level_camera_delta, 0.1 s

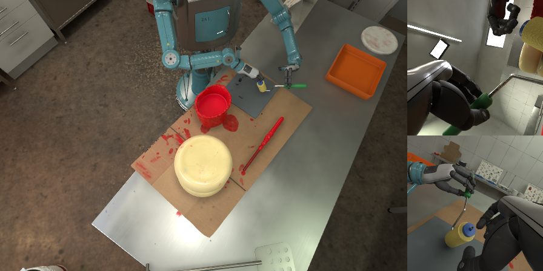R 320 1037 743, 40 91 12, 78 -27 -57, 23, tips 17 20 107, 17 73 108, 6 44 68. L 499 1024 698, -9 26 -96, 49 85 19, 16, tips 16 -29 124, 22 -59 125, 4 -60 125. Base. Camera 1160, 3 93 36, 100 -4 0

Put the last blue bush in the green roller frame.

R472517530493496523501t500500500i500501500m500500505 L500500500500500500485t500479493i499513495m500508496 B500500500
